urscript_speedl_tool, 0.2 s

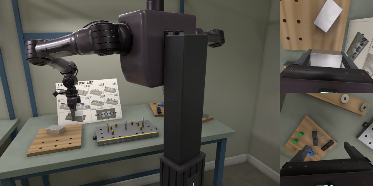R 193 336 1258, 0 100 0, -58 0 -81, 110. L -402 416 1039, -1 100 0, -25 -1 97, 90. Base. Camera 525, -1 27 96, 100 2 0

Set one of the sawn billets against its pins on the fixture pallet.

speedl(in_tool([0.000, 0.000, 0.000, 0.00, 0.00, 0.00]), a=5) # right
rq_move(0) # right
speedl(in_tool([-0.213, -0.083, -0.048, 0.00, 0.00, 0.00]), a=5) # left
rq_move(70) # left
set_base([0.000, 0.000, 0.00])
